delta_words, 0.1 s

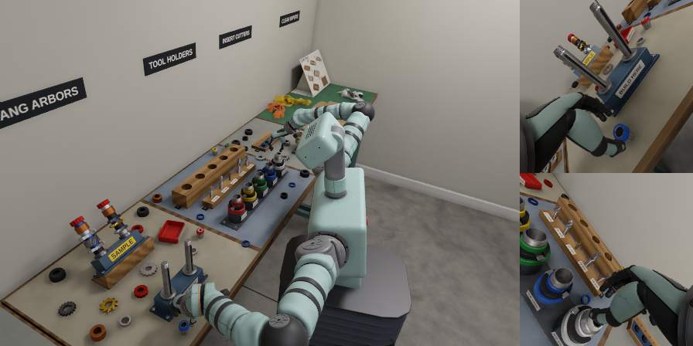R 127 835 1501, 0 100 0, -96 0 28, 30, tips 14 18 104, 20 61 105, 4 61 105. L -165 931 641, 0 100 0, 79 0 -61, 43, tips 13 -11 105, 20 -67 105, 5 -67 105. Base. Camera 1002, 3 55 84, 100 -6 0

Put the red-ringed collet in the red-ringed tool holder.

R left 28 up 3 near 41 ccw 2 open 12t500493500i500506500m500506500 L right 0 tipaway 0t500500500m500500500 B500500500
